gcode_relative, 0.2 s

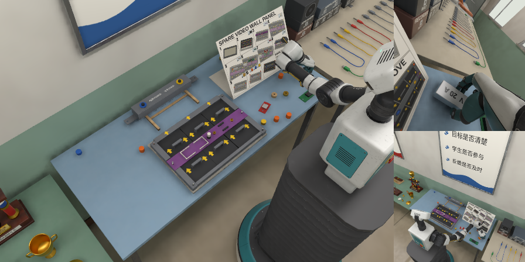R 498 -470 23, 0 0 -100, -35 -94 0, 40, tips 15 19 125, 24 74 126, 6 74 125, -10 40 66, -21 39 59. Base. Camera -134 771 1367, 43 -37 -82, -66 -75 -1

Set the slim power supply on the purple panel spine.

G91 G1 X0.0 Y0.0 Z0.0 A0.0 B0.0 C0.0 S20.4
M100 (thumb) 0.1 3.9 0.0
M100 (index) 0.0 -3.5 0.0
M100 (middle) 0.0 -2.4 0.1
